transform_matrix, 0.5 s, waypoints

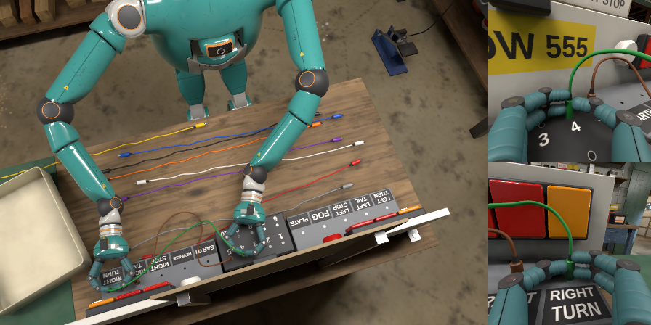R 759 -457 63, 99 -15 -1, -15 -98 10, 4, tips 0 -11 128, 12 10 130, -12 11 130. L 767 -99 66, 91 -42 -6, -42 -91 -4, 4, tips 0 11 129, 12 -8 130, -12 -11 131. Base. Camera 879 -145 1110, -33 11 -94, 29 96 1
right matrix: 0.020 -0.149 0.989 0.759 0.097 -0.984 -0.151 -0.457 0.995 0.099 -0.006 0.063; gripper: 0.004; thumb: 0.000 -0.011 0.128; index: 0.012 0.010 0.130; middle: -0.012 0.011 0.130
left matrix: 0.041 -0.418 0.907 0.767 -0.057 -0.908 -0.416 -0.099 0.998 -0.035 -0.061 0.066; gripper: 0.004; thumb: 0.000 0.011 0.129; index: 0.012 -0.008 0.130; middle: -0.012 -0.011 0.131
base: 0.000 0.000 0.000

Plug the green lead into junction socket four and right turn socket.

right matrix: 0.017 -0.150 0.989 0.760 0.097 -0.984 -0.151 -0.457 0.995 0.099 -0.003 0.063; gripper: 0.016; thumb: 0.000 -0.018 0.129; index: 0.012 0.017 0.130; middle: -0.012 0.018 0.130
left matrix: 0.041 -0.417 0.908 0.768 -0.057 -0.908 -0.415 -0.098 0.998 -0.035 -0.061 0.066; gripper: 0.016; thumb: 0.000 0.018 0.129; index: 0.012 -0.017 0.130; middle: -0.012 -0.017 0.131
